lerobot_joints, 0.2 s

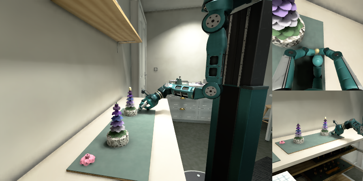R joints 54 -9 102 56 -66 50, 404 -259 858, 57 -49 -67, -68 -73 -5, 18, tips 0 -17 143, 11 6 153, 19 -11 99. Torso joints 736. Camera 628 578 1149, -22 -96 -18, -97 22 -1
{"j1.pos": 53.8, "j2.pos": -8.8, "j3.pos": 102.2, "j4.pos": 56.4, "j5.pos": -65.8, "j6.pos": 50.5, "grip.pos": 12, "thumb_x.pos": 0.0, "thumb_y.pos": -17.2, "thumb_z.pos": 143.3, "index_x.pos": 10.5, "index_y.pos": 6.1, "index_z.pos": 153.2, "middle_x.pos": 19.0, "middle_y.pos": -11.0, "middle_z.pos": 99.5, "t1.pos": 735.8}

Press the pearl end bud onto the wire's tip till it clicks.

{"j1.pos": 52.3, "j2.pos": -9.8, "j3.pos": 105.5, "j4.pos": 55.0, "j5.pos": -65.9, "j6.pos": 53.5, "grip.pos": 10, "thumb_x.pos": 0.0, "thumb_y.pos": -15.4, "thumb_z.pos": 142.6, "index_x.pos": 7.4, "index_y.pos": 4.6, "index_z.pos": 151.9, "middle_x.pos": 19.1, "middle_y.pos": -11.0, "middle_z.pos": 99.8, "t1.pos": 735.8}
